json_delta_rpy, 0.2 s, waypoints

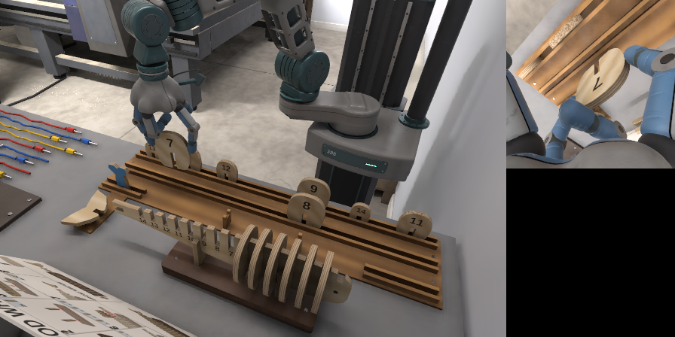R 483 -340 144, 1 0 -100, 98 18 0, 84, tips 0 -126 136, 67 0 157, 0 -23 98, -32 0 161. Base. Camera 950 130 578, -69 -35 -63, -47 88 3

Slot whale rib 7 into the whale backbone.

{"arm": {"position": {"x": 26.8, "y": 44.8, "z": 25.9}, "rotation": {"roll": 0.1, "pitch": 0.5, "yaw": 13.5}, "thumb": {"thumb_x": 0.0, "thumb_y": -0.2, "thumb_z": -0.2}, "index": {"index_x": -15.6, "index_y": 0.0, "index_z": -0.3}, "middle": {"middle_x": 0.0, "middle_y": -0.4, "middle_z": 0.5}, "ring": {"ring_x": 12.0, "ring_y": 0.0, "ring_z": -3.6}}}
